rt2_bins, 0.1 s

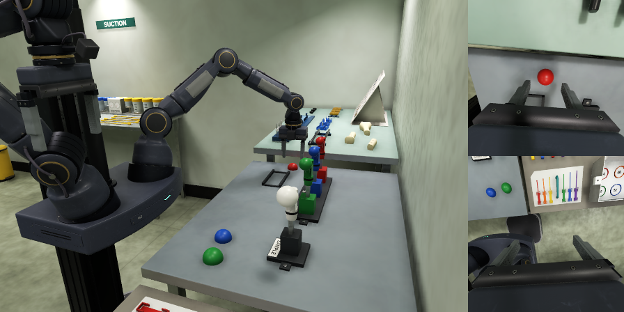R 271 -329 1159, 0 0 -100, 0 -100 0, 110. L 476 544 860, 0 0 -100, 100 0 0, 64. Base. Camera 769 -735 1294, -38 87 -31, 92 39 -4

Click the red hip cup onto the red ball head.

0 128 128 128 128 128 128 0 128 128 125 128 128 128 108 128 128 128
